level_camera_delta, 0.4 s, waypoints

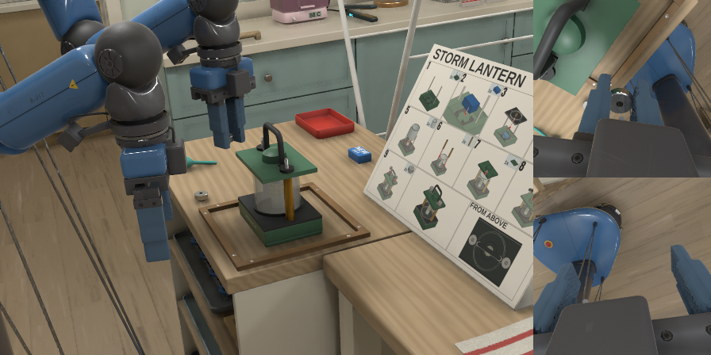R -165 379 720, 1 100 0, 10 0 -99, 94. L -89 359 990, 0 100 0, -69 0 -72, 24. Base. Camera 539, -3 40 92, 100 8 0

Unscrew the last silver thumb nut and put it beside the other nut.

R500500500 L440583606501533500491 B500500500
